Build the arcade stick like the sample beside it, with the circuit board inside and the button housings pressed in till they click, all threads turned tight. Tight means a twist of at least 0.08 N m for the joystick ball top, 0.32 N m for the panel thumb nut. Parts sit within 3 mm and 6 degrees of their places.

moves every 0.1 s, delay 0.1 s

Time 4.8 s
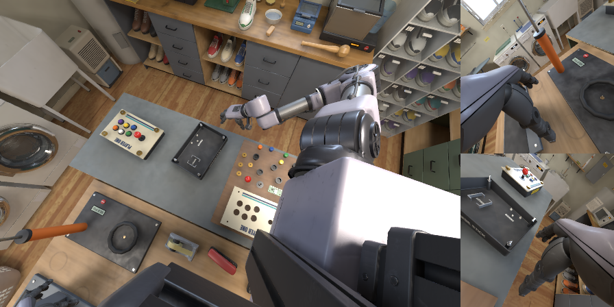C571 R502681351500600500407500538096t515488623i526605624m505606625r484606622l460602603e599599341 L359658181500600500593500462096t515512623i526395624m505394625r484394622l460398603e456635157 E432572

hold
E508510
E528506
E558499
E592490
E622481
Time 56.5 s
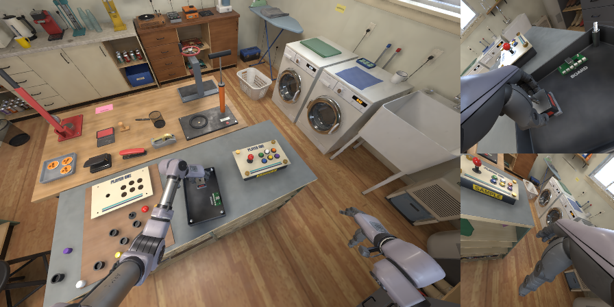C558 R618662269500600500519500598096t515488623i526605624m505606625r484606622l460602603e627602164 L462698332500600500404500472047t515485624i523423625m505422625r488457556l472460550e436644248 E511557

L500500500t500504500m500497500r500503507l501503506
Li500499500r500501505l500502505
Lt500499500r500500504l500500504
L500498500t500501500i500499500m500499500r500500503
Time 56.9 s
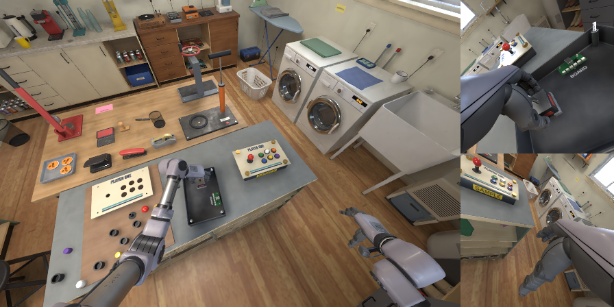C558 R618662269500600500519500598096t515488623i526605624m505606625r484606622l460602603e627602164 L462698332500600500404500472057t515490624i524418625m505418625r489460563l473463557e436644248 E511557

L500488500t500504500i500495500m500495500l500500502
L499476500t500508500i501492500m500491500
L492466500500497500500t500509500i501491500m500490500
L484462500500493500500
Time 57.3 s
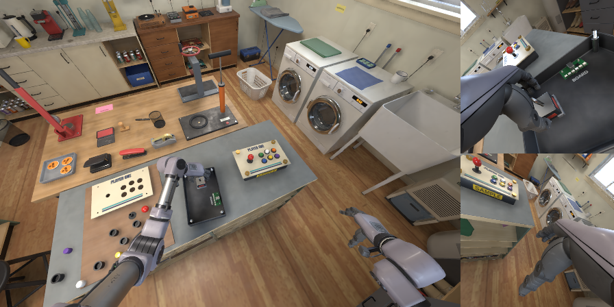C558 R618662269500600500519500598096t515488623i526605624m505606625r484606622l460602603e627602164 L462691332500600500404500472068t515495624i524412625m505411625r489460566l473463560e436644248 E511557

L471470501500487500500
L463483501500483500500
L458494500501482500500
L458500501501482500500
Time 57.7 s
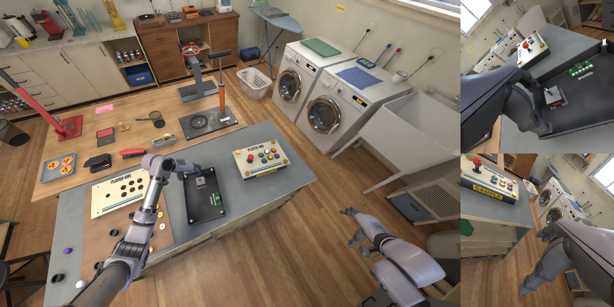C558 R618662269500600500519500598096t515488623i526605624m505606625r484606622l460602603e627601164 L447680332500600501413500451077t515499624i525407625m505407625r489460566l473463560e420644243 E511557

L457503501501481500500
L458503501501481500500
L458503500501481500500
L459503501501482500500
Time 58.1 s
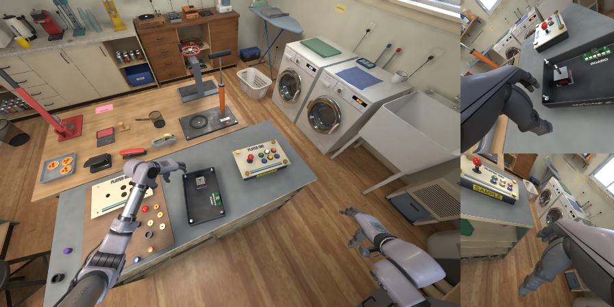C558 R618662269500600500519500598096t515488623i526605624m505606625r484606622l460602603e627601164 L431681333499600502427501431078t515499624i525407625m505407625r489460566l473463560e409641237 E511557

L458504501501482500500
L457504501501482500500
L458503501501482500500
L459503500501482500500
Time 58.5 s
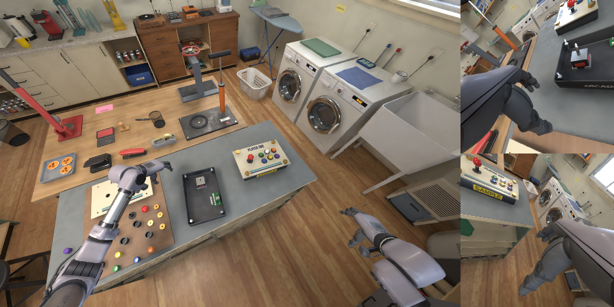C558 R618662269500600500519500598096t515488623i526605624m505606625r484606622l460602603e627601164 L413683333499600503448502415078t515499624i525407625m505407625r489460566l473463560e396636232 E511557

L458503500501481500500
L458504501501481500500
L458503501501481500500
L458503501502482500500
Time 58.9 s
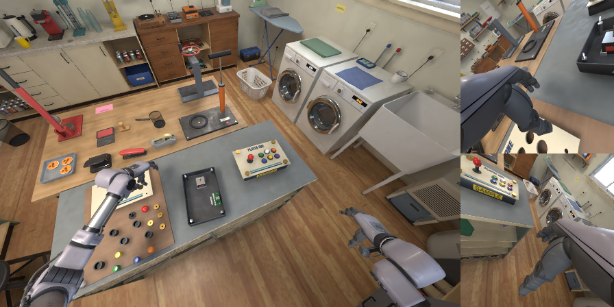C558 R618662269500600500519500598096t515488623i526605624m505606625r484606622l460602603e627601164 L396684333499600503473503404078t515499624i525407625m505407625r489460566l473463560e388631228 E511557

L458503501502482501500
L458504501501482500500
L459504501501482500500
L458503500501481500500
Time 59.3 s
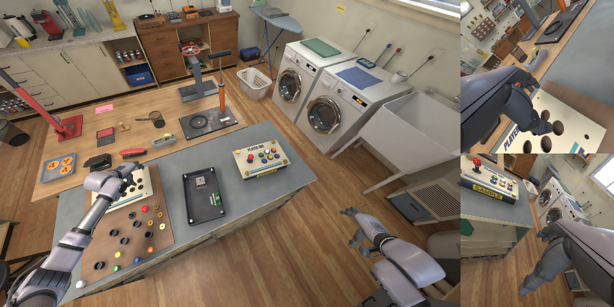C558 R618662269500600500519500598096t515488623i526605624m505606625r484606622l460602603e627602164 L378686334498600505499505400078t515499624i525407625m505407625r489460566l473463560e383626226 E511557

L458503500501481500500
L458504501501482500500
L458506501501482500500
L461509501502483500500
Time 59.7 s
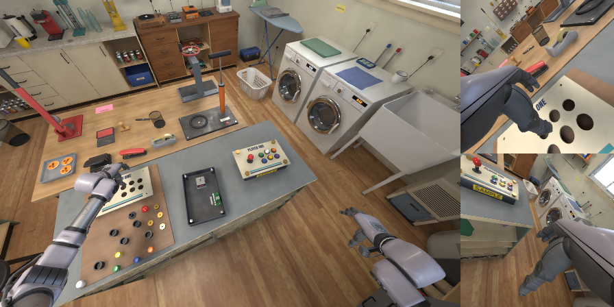C558 R618662269500600500519500598096t515488623i526605624m505606625r484606622l460602603e627602164 L358687334498600506529506405078t515499624i525407625m505407625r489460566l473463560e382624229 E511557

L472514501501487500500
L484517501501492500500
L494512501
L498505500500499501500
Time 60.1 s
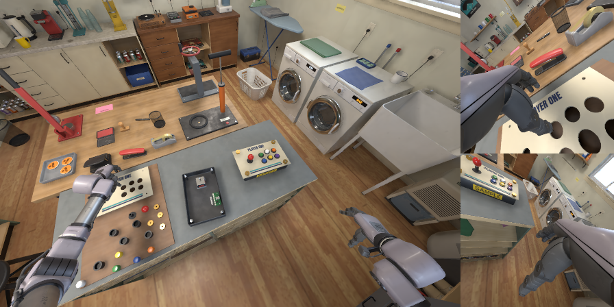C558 R618662269500600500519500598096t515488623i526605624m505606625r484606622l460602603e627602164 L350693334498600507541507409078t515499624i525407625m505407625r489460566l473463560e385626233 E511557

L500500500
hold
L500501500
L500509501
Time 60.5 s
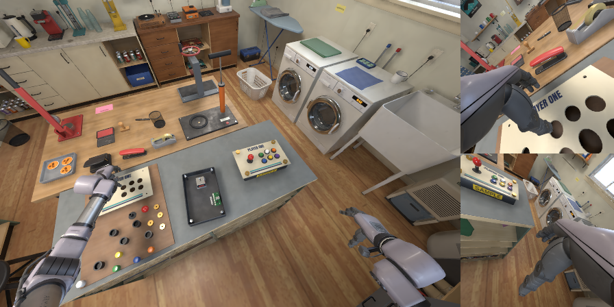C558 R618662269500600500519500598096t515488623i526605624m505606625r484606622l460602603e627602164 L349693334497600506542507409078t515499624i525407625m505407625r489460566l473463560e386627233 E511557

L501517501
L501519500
L500516501
L499511501
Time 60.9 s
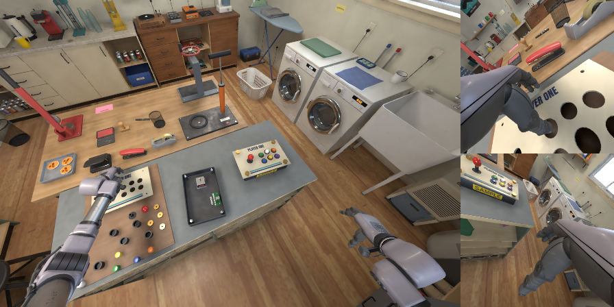C558 R618662269500600500519500598096t515488623i526605624m505606625r484606622l460602603e627602164 L349700334497600506542507409078t515499624i525407625m505407625r489460566l473463560e390630237 E511557

L500508501
hold
hold
hold
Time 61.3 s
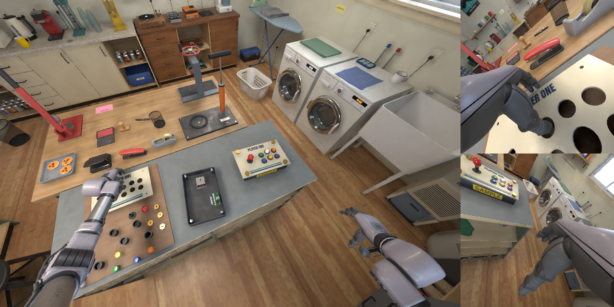C558 R618662269500600500519500598096t515488623i526605624m505606625r484606622l460602603e627602164 L349702335497600506542507409078t515499624i525407625m505407625r489460566l473463560e392630238 E511557

Lt500495500i500504500m500503500
L500500500500501500500t500492500i499507500m500507500
L500500500500500500500t500489500i499510500m500510500
Lt500488500i499510500m500511500
L500500500t500499500i500499500m500511500
